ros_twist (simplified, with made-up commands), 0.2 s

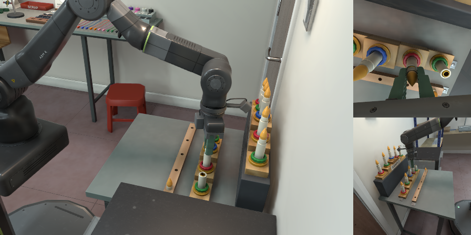R 152 -653 119, 0 0 -100, -89 -45 0, 17. Base. Camera -545 -816 680, 78 30 -54, 38 -93 4

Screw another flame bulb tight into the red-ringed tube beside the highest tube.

twist: {linear: {x: 0.000, y: 0.000, z: 0.000}, angular: {x: 0.00, y: 0.00, z: 0.00}}
gripper: {position: 0.032}
cmd_vel: {linear: {x: 0.000, y: 0.000}, angular: {z: 0.00}}
